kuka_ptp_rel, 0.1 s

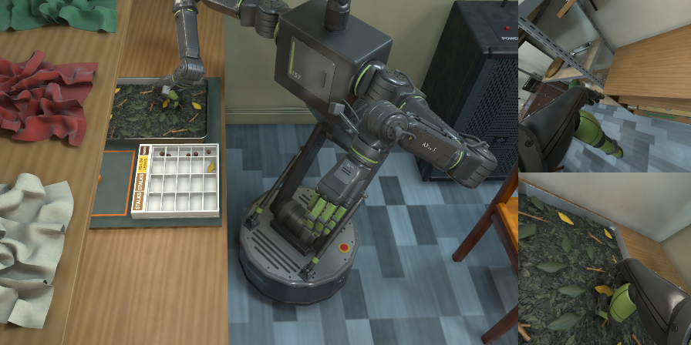R joints 92 80 -123 131 -139 94 -42, 319 -421 35, 1 -2 -100, 23 -97 2, 7, tips 18 31 106, 18 63 108, 6 43 71, -10 40 64, -21 39 57. L joints 111 71 -74 100 85 -93 29, 463 374 385, 0 0 -100, -100 0 0, 96, tips 15 12 123, 21 -106 124, 4 -106 125, -13 -107 122, -28 -104 102. Torso joints 443. Base. Camera 1019 697 1231, -47 -44 -77, -72 69 5

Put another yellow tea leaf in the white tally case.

R: PTP_REL {A1 0.99, A2 -3.19, A3 0.49, A4 1.06, A5 2.15, A6 2.00, A7 1.74}
R: GRIP(3.9)
